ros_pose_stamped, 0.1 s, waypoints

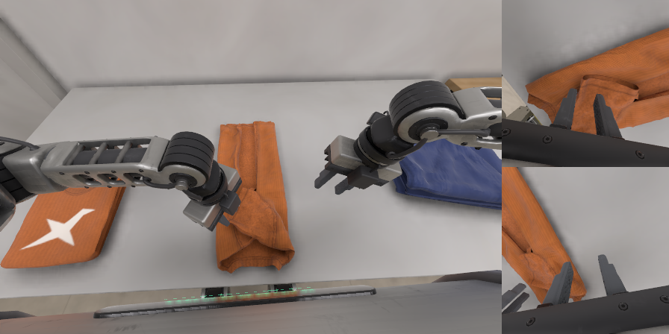R 301 -193 915, 6 21 -98, -26 -94 -22, 38. L 270 35 865, 0 -16 -99, 85 -52 8, 26. Base. Head -4 55. Camera 112 -5 1273, 57 -4 -82, -7 -100 0
right_pose: {position: {x: 0.3010, y: -0.1925, z: 0.9148}, orientation: {x: -0.985, y: 0.134, z: -0.013, w: 0.109}}
right_gripper: {position: 0.0384}
left_pose: {position: {x: 0.2697, y: 0.0353, z: 0.8653}, orientation: {x: 0.872, y: 0.484, z: -0.041, w: 0.069}}
left_gripper: {position: 0.0264}
base: {forward: 0.0000, left: 0.0000, turn_left: 0.000}
head: {pan: -0.069, tilt: 0.959}

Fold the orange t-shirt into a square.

right_pose: {position: {x: 0.3206, y: -0.1874, z: 0.9198}, orientation: {x: -0.990, y: 0.076, z: -0.015, w: 0.114}}
left_pose: {position: {x: 0.2808, y: 0.0412, z: 0.8919}, orientation: {x: 0.913, y: 0.396, z: -0.035, w: 0.087}}
left_gripper: {position: 0.0294}
base: {forward: 0.0003, left: 0.0000, turn_left: 0.000}
head: {pan: -0.069, tilt: 0.957}
